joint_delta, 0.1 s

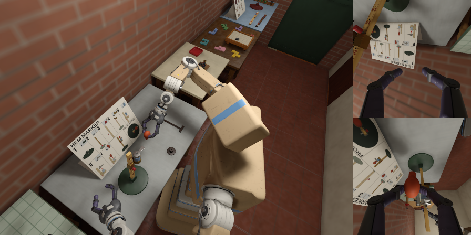R joints 97 37 -85 123 -60 -7 25, 395 -68 263, 28 55 -79, -88 47 2, 26, tips 0 -22 145, 0 20 146. L joints 32 74 -30 121 -35 -6 9, 476 278 275, 69 -56 -45, 49 83 -28, 42, tips 0 29 146, 0 -29 146. Torso joints 503. Base. Camera 203 425 1121, 6 -60 -79, -96 -24 11

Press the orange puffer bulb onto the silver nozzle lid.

R545421529437482551520485t500523490i500466483 L500500500500500501500501t500500500i500500500 B500500500
